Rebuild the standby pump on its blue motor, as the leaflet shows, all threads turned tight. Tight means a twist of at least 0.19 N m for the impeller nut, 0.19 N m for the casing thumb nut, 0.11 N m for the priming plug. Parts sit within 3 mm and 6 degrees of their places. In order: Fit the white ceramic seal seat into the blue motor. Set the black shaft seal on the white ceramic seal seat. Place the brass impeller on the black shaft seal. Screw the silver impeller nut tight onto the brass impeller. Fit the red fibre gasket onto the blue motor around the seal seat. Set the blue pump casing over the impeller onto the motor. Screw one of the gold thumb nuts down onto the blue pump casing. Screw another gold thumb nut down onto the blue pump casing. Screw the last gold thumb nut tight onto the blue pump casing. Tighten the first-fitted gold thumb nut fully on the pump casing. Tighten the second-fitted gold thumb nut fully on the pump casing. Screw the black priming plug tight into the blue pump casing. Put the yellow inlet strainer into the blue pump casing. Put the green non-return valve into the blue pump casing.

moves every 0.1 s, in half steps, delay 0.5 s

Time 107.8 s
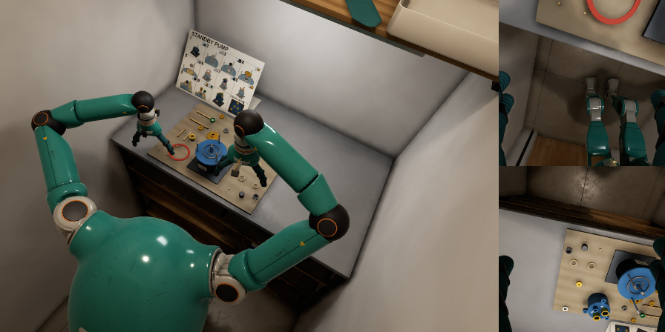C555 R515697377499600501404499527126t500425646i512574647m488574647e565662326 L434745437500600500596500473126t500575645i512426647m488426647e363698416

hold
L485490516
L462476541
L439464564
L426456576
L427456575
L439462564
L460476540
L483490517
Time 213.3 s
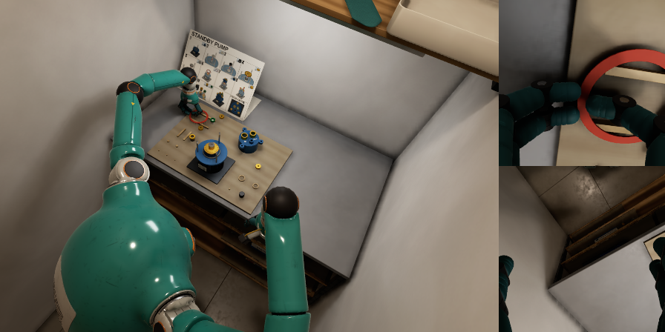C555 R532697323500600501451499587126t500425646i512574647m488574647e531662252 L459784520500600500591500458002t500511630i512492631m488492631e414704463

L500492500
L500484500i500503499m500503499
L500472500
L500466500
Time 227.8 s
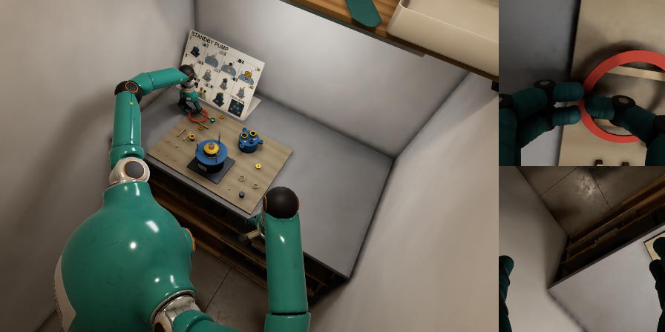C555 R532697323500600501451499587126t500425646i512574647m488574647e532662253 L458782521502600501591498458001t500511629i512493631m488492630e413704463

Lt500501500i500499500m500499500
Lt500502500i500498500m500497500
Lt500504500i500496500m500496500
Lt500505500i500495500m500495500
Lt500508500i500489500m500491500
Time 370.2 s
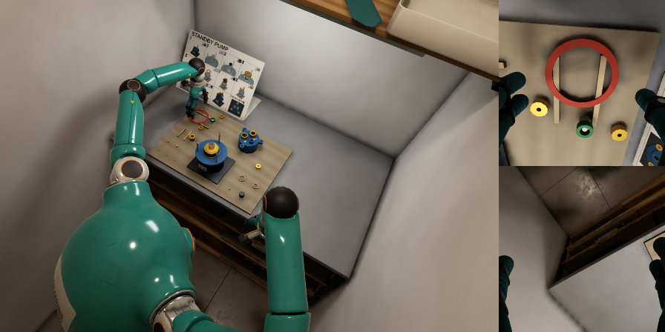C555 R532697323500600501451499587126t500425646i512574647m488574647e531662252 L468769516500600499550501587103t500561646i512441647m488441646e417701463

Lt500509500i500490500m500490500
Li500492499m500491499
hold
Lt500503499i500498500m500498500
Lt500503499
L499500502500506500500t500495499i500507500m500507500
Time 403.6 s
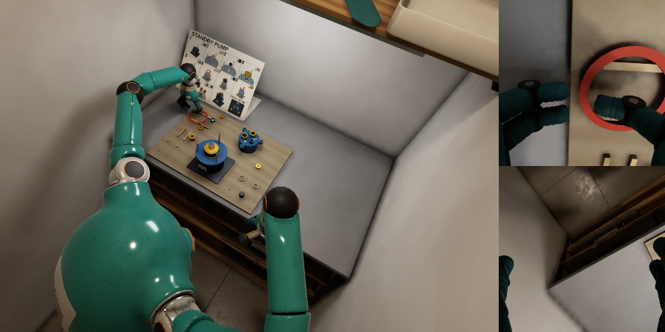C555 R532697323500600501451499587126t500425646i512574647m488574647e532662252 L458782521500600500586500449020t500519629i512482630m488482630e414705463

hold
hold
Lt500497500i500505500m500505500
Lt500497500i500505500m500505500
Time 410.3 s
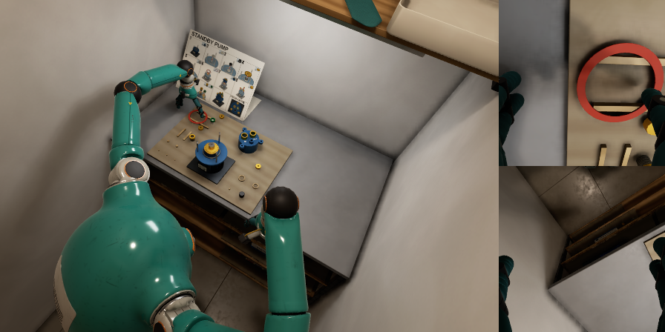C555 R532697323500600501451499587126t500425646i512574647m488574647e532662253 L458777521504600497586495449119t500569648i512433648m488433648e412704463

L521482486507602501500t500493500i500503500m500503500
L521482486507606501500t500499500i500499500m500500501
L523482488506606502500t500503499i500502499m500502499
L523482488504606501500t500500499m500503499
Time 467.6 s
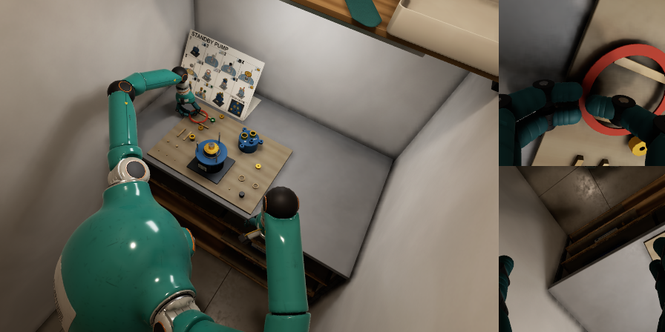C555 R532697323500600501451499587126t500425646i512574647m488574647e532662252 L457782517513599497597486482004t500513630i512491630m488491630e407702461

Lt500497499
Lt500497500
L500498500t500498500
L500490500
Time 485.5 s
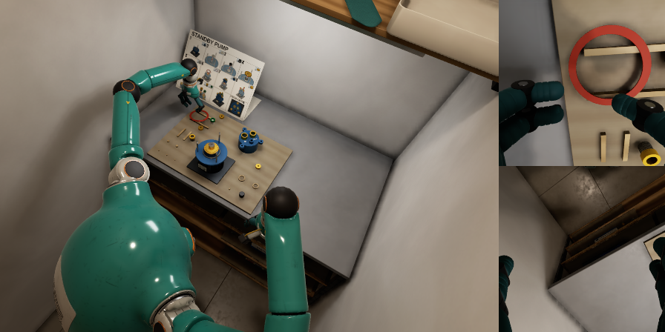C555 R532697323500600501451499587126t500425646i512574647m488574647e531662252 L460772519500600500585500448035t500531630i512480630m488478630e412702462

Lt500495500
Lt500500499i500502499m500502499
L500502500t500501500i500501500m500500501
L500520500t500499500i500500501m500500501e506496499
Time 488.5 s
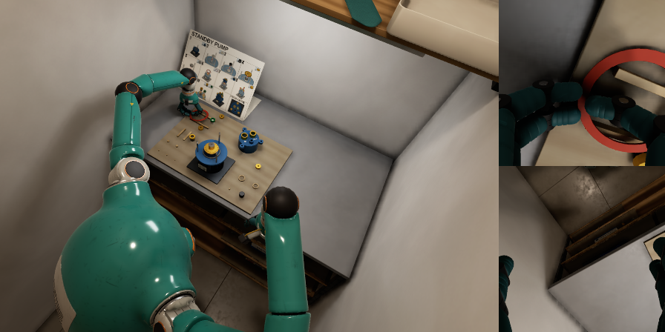C555 R532697323500600501451499587126t500425646i512574647m488574647e532662253 L458784519500600500598500481002t500511629i512492631m488492630e413705463

L500496500
hold
hold
L496496492510500513500
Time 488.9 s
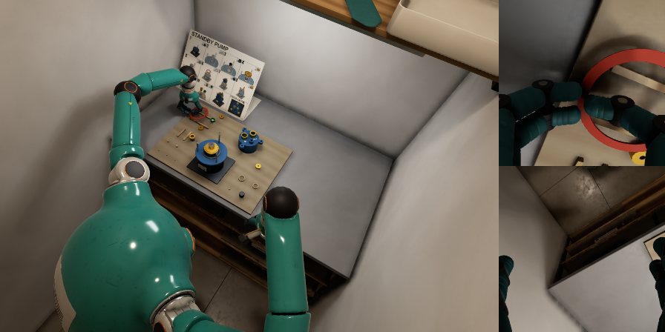C555 R532697323500600501451499587126t500425646i512574647m488574647e532662252 L458779519500600500598500481001t500510629i512492631m488492630e411703462

L496492486521500522500
L498492490517500517500
hold
L500500500
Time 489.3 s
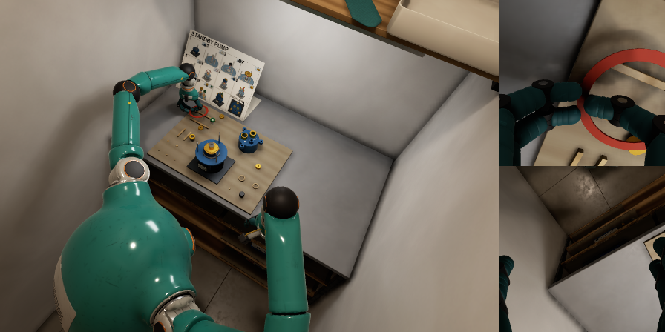C555 R532697323500600501451499587126t500425646i512574647m488574647e532662253 L458778519500600500598500481001t500510629i512492631m488492630e411703462

hold
hold
L501508498497500500500
L501518498
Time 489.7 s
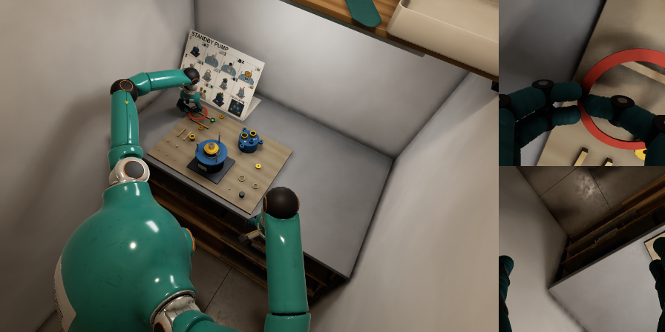C555 R532697323500600501451499587126t500425646i512574647m488574647e532662252 L457776518489599511597513481001t500510629i512492631m488492630e410701462

L500522500497500500500
L500520500
L500518500
L500516500
hold
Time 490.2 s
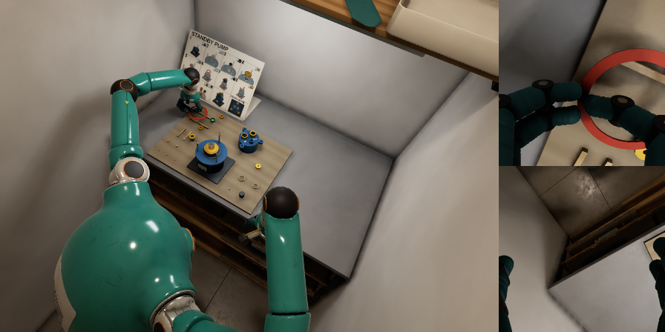C555 R532697323500600501451499587126t500425646i512574647m488574647e532662252 L457778517489599509597512481001t500510629i512492631m488492630e411702462

Lt500498500i500504497m500503499
hold
hold
Lt500499500i500502499m500501499
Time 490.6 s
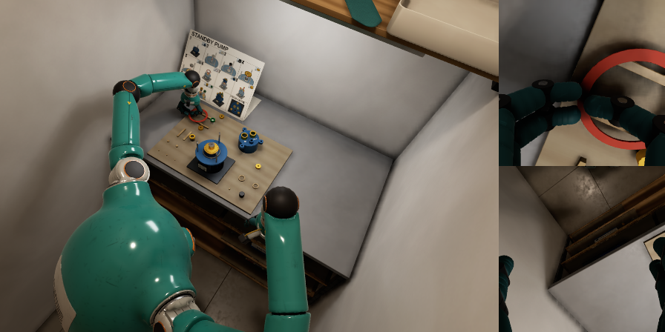C555 R532697323500600501451499587126t500425646i512574647m488574647e532662252 L457782517489599509597512481001t500510629i512492631m488492630e412703462

Lt500500499i500500501m500500499
Lt500502500i500498500m500498500
Lt500503500i500497500m500497500
Lt500505500i500495500m500495500
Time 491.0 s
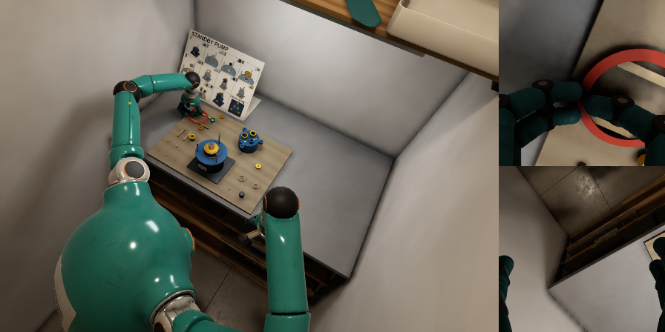C555 R532697323500600501451499587126t500425646i512574647m488574647e532662252 L457783517489599509597512481001t500511630i512492631m488492631e412703462

Lt500509500i500490500m500490500
Lt500507500
hold
hold
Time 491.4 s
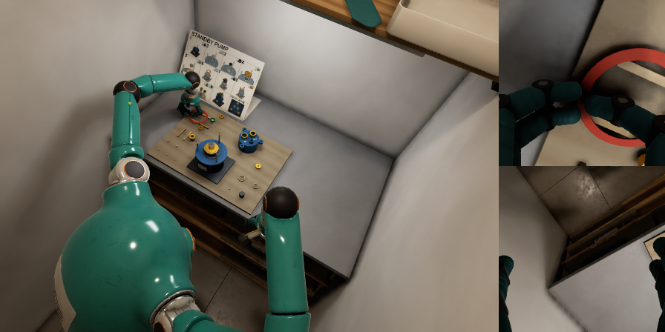C555 R532697323500600501451499587126t500425646i512574647m488574647e532662252 L457782517489599509597512481003t500511629i512491631m488492631e412703462

hold
hold
hold
L500494500
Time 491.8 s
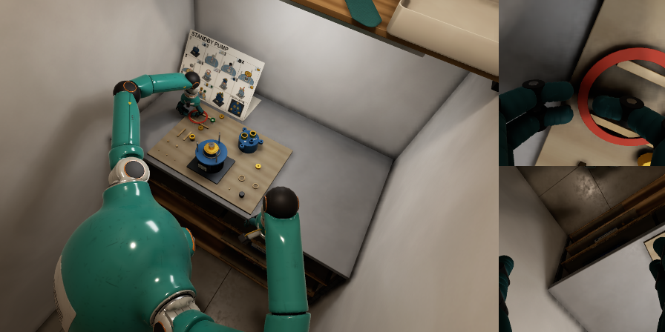C555 R532697323500600501451499587126t500425646i512574647m488574647e532662252 L457782517489599509597512481020t500520629i512482631m488483631e411703462

L500484500
L500474500
L500466500
L500470500
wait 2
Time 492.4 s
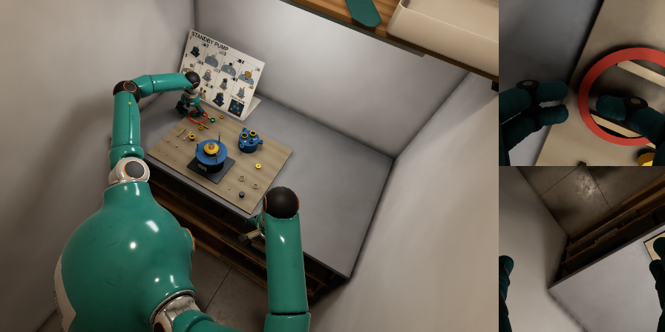C555 R532697323500600501451499587126t500425646i512574647m488574647e532662253 L457782517489599509597512481022t500521629i512481631m488481631e411703462

L500500500
hold
Lt500502502i500498502m500498502
Lt500513511i500487511m500486511
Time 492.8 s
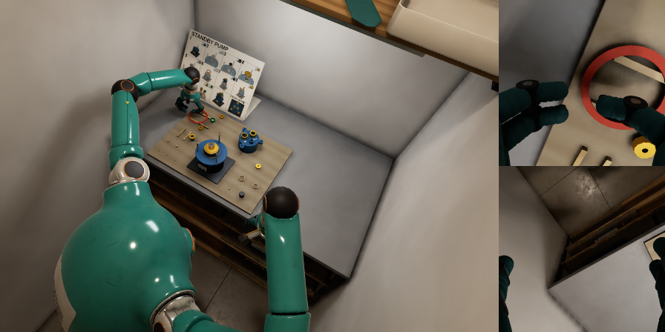C555 R532697323500600501451499587126t500425646i512574647m488574647e532662252 L457776517489599509597512481022t500521629i512481631m488481631e410701462

Lt500530517i500467517m500466517
Lt500547514i500458514m500457514
Li500463506m500463506
Lt500525499
Lt500511498i500486498m500487498
Lt500505498i500493498
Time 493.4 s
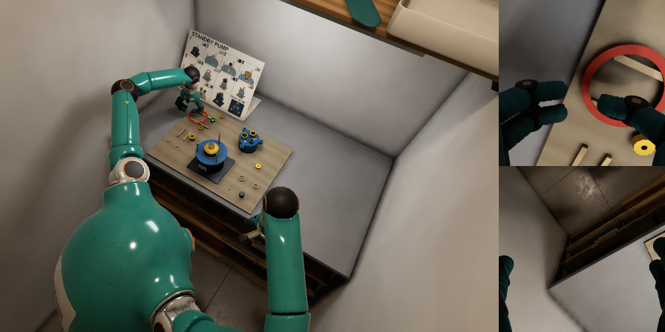C555 R532697323500600501451499587126t500425646i512574647m488574647e532662253 L457776517489599509597512481037t500528636i512474638m488474638e410701462

hold
L503492500501488498500t500492499i500508499m500508499
L510480498501468496500t500488500i500512500m500511500
L517474498499444492500t500488500i500511500m500511500
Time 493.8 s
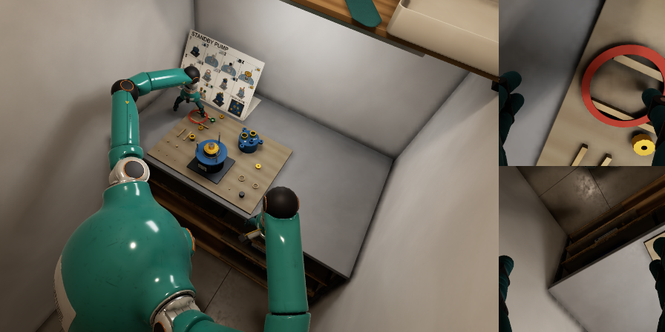C555 R532697323500600501451499587126t500425646i512574647m488574647e532662252 L457776517489599509597512481123t500572647i512432648m488432648e410701462

L522480498499424489500t500499500i500499500m500499500
L527488499500412487500t500497501i500501501m500501501
L528490497499408489500t500500499i500503500m500503500
L529490495498408490500t500498499i500504499m500503499e519496502
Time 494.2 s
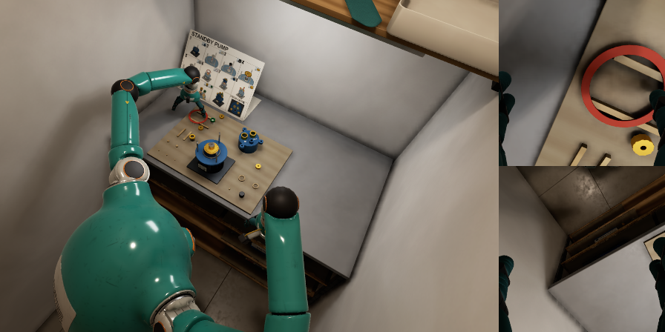C555 R532697323500600501451499587126t500425646i512574647m488574647e532662253 L458774517489599509599512488121t500570646i512432647m488432647e410701462

L527490496495406491500t500498499i500503499m500502499
L522490498495426493500t500498501i500499500m500499500
L508496499497464497500t500494501i500503501m500503501
Lt500500501i500502500m500501500
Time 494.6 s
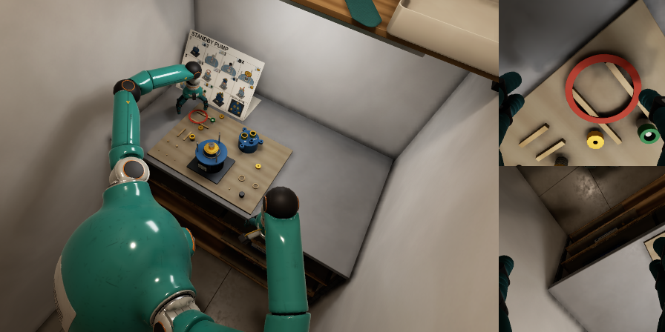C555 R532697323500600501451499587126t500425646i512574647m488574647e532662253 L463771517495600504590503544110t500563646i512437647m488436647e413702462

Lt500497500i500505500m500504500
L500500500t500498500i500504500m500504500
Lt500504500i500497500m500498500
Lt500506500i500493500m500493500
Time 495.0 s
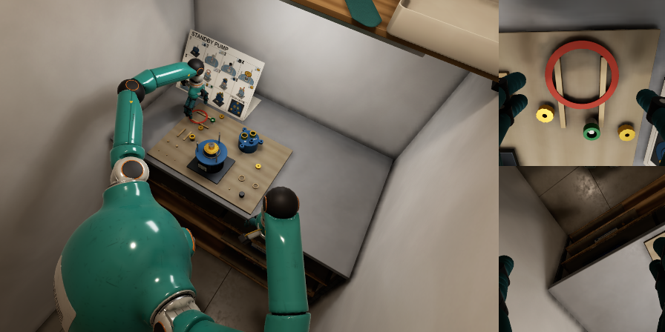C555 R532697323500600501451499587126t500425646i512574647m488574647e532662253 L468769516499600499551501586104t500561646i512440647m488439647e416701463

Lt500511500i500487500m500492500
Lt500513499i500487500m500487499
Lt500509500i500493501m500490500
Li500496500
Li500497500m500497500
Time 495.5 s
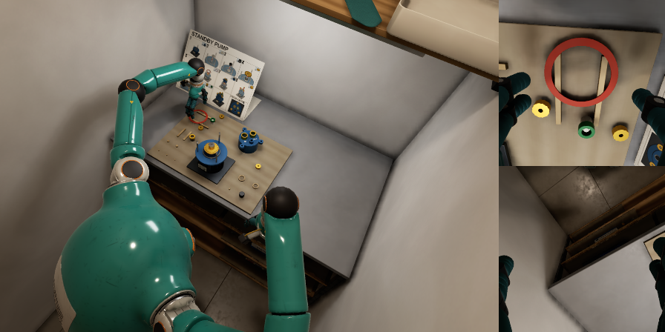C555 R532697323500600501451499587126t500425646i512574647m488574647e532662253 L468769516500600499550501586100t500560646i512443647m488442647e416701463

Lt500503499i500497499
Lt500502499
L497500500500510500500t500492500i500508500m500508500
L493502502500526500500t500488500i500512500m500512500
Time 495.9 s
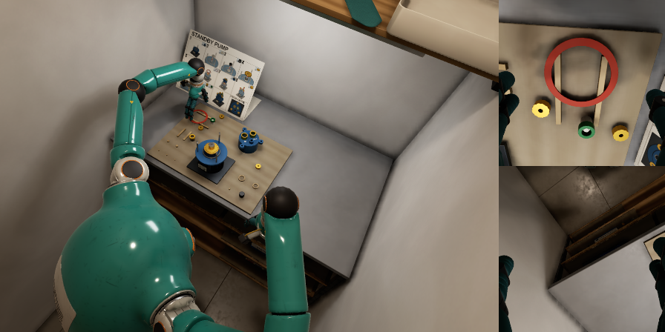C555 R532697323500600501451499587126t500425646i512574647m488574647e532662253 L468769516500600499551501586126t500572646i512429647m488429647e416701463

L492504504501538498500t500489500i500511500m500511500
L491502505501542498500t500492499i500510499m500510499
L489502504500544500500t500493499i500511499m500510499
L489504504500544500500t500494500i500511500m500511500
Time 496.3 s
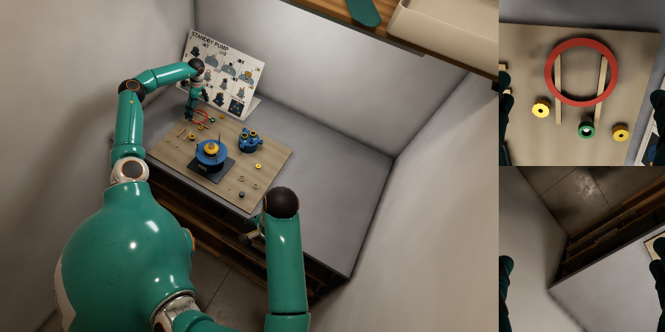C555 R532697323500600501451499587126t500425646i512574647m488574647e532662253 L468769516500600499553501585126t500573646i512428647m488428647e416701463

L491504505500544500500t500494500i500512500m500512500
L491502505501542498500t500493500i500513495m500512497
L489504504501542498500t500492500i500512492m500512493
L489504504500544500500t500492500i500513485m500513487
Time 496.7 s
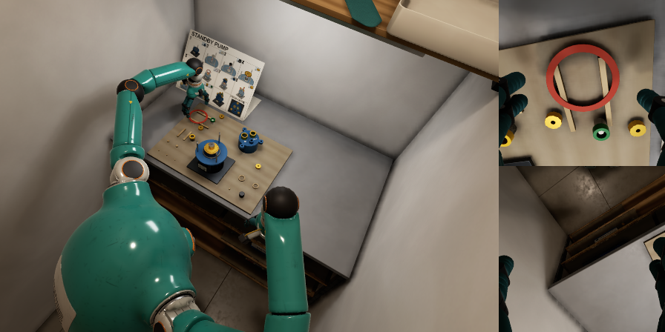C555 R532697323500600501451499587126t500425646i512574647m488574647e532662253 L466769517500600499576501565099t500560646i512444647m488443647e415702463

L489502504500544500500t500492498i500511488m500512487
L491502505500544500500t500491494i500511492m500511491
L489502504501542498500t500491490i500510497m500510495
L489504504501542498500t500489487i500511499m500509498
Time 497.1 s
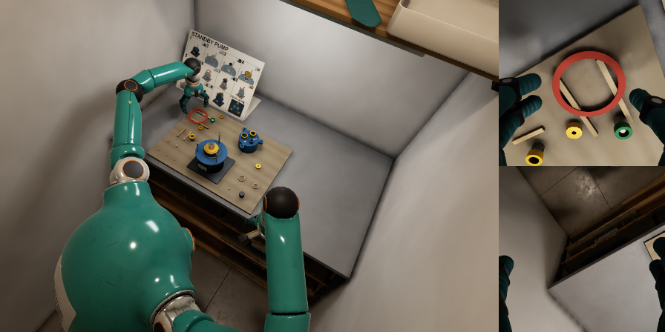C555 R532697323500600501451499587126t500425646i512574647m488574647e532662253 L463770518500600500592500538076t500552646i512460642m488458644e413702462

L488502506502544501500t500489489i500505500m500506499
L491504505502544501500t500491493i500505500m500505500
L492504504500542500500t500493497i500503500m500505500
L489502504500542500500t500494500
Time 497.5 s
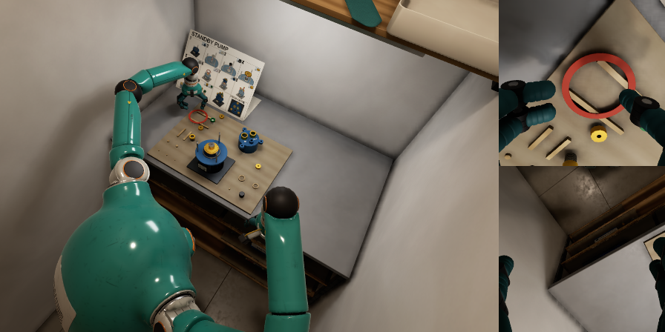C555 R532697323500600501451499587126t500425646i512574647m488574647e532662252 L461771519500600499600500506050t500540640i512473631m488472631e413702462

L492502504500534500500t500495500
L496502502t500493500
L500500500500504500500t500495500
L500500500t500499500
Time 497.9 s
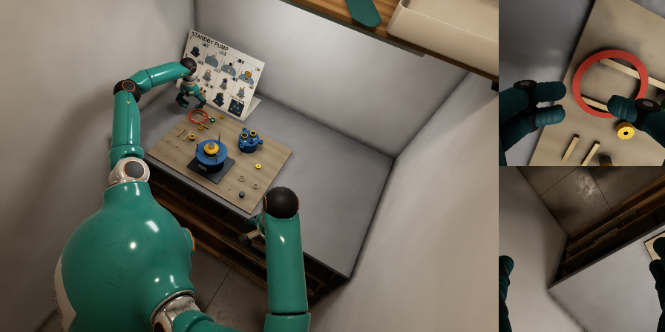C555 R532697323500600501451499587126t500425646i512574647m488574647e532662252 L459771520500600500597500474031t500528629i512480630m488480630e412702462

Lt500499499i500502499m500502499
L498512499t500500499i500501500m500501500
L498532499t500497499i500502499m500502499
L500544500t500498501i500499501m500499501
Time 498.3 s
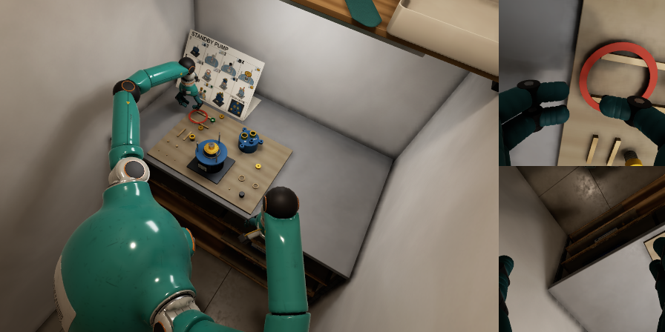C555 R532697323500600501451499587126t500425646i512574647m488574647e532662253 L458771520500600500591500460022t500521629i512482630m488482630e411702462

L501544498
L500536500
L500528500
L500518500
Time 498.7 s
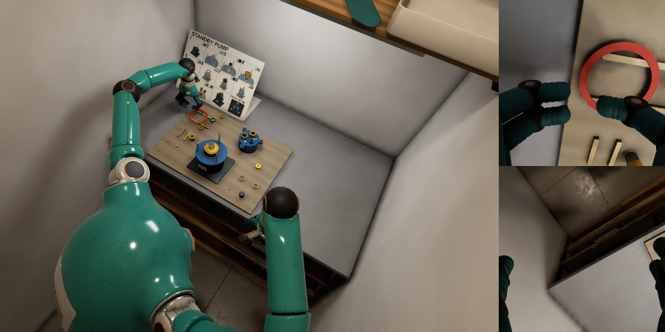C555 R532697323500600501451499587126t500425646i512574647m488574647e532662253 L458775520500600500591500460020t500520628i512483630m488483630e411703462

hold
hold
Lt500496500i500504500m500504500
Lt500495500i500505500m500505500
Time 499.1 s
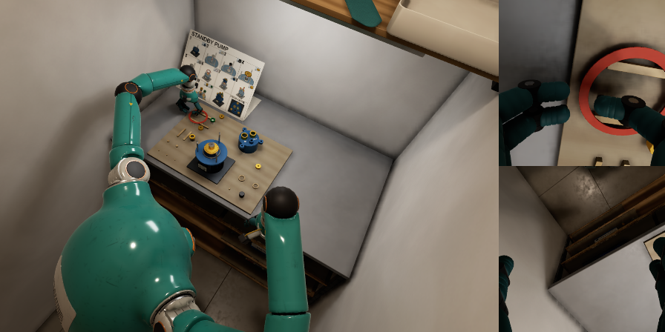C555 R532697323500600501451499587126t500425646i512574647m488574647e532662253 L458783520500600500591500460020t500519629i512482631m488482631e413705463

Li500505500m500505500
Lt500496500i500505500m500505500
Lt500497500i500505500m500505500
Lt500497500i500505500m500505500
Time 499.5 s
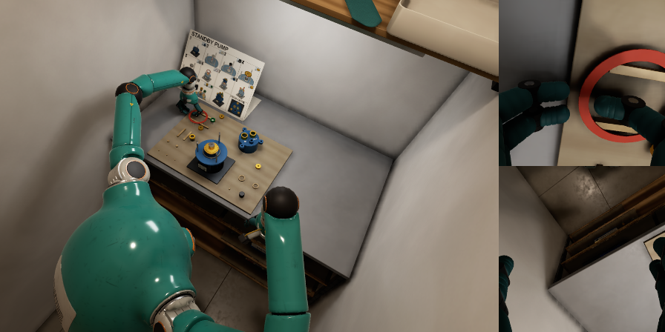C555 R532697323500600501451499587126t500425646i512574647m488574647e532662253 L458784520500600500591500460018t500518630i512482631m488483631e413706463

Lt500496500i500505500m500505500
Lt500496500i500505500m500505500
Lt500496500i500505500
Lt500499498i500502498m500502498
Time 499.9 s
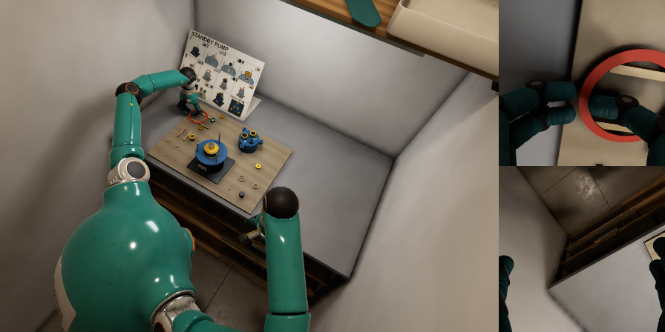C555 R532697323500600501451499587126t500425646i512574647m488574647e532662253 L458784520500600500591500460007t500513630i512489631m488489631e413706463

Lt500498497i500503496m500503496
hold
L500500500t500496498i500504498m500504498
L500492500
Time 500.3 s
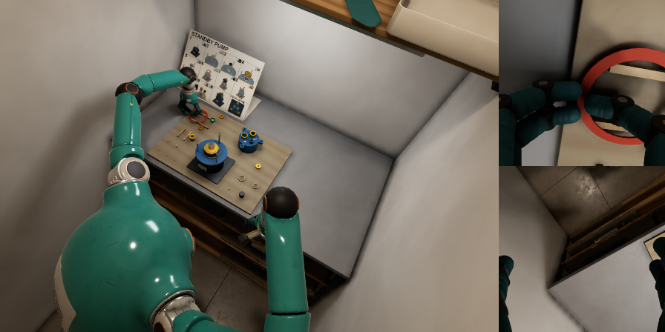C555 R532697323500600501451499587126t500425646i512574647m488574647e532662253 L458783520500600500591500460001t500510630i512492632m488492632e413706463

L500484500
L500472500
L500466500
L500476500
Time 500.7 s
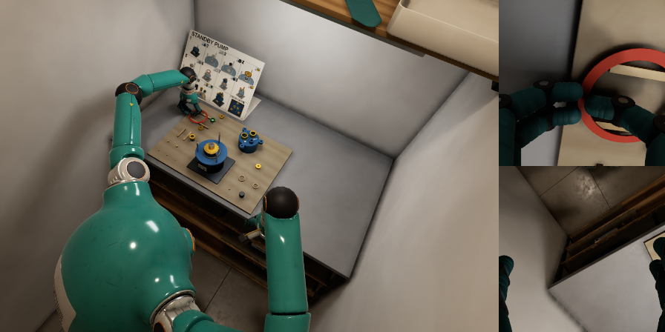C555 R532697323500600501451499587126t500425646i512574647m488574647e532662253 L458783520500600500591500460001t500511629i512493630m488492630e413706463

L500492500
hold
hold
L502496504498500499500
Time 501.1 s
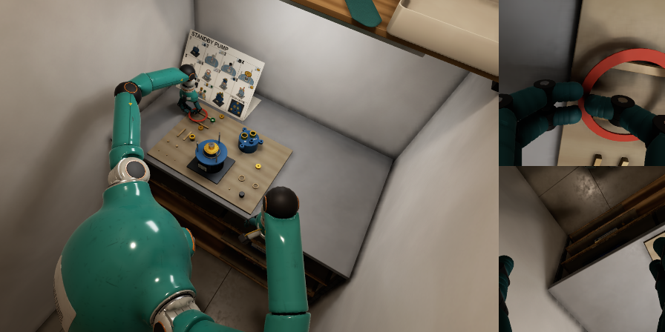C555 R532697323500600501451499587126t500425646i512574647m488574647e532662253 L458778520500600500591500460001t500511630i512493631m488493631e412704463

L505494507
hold
hold
hold
L502508504e507494498
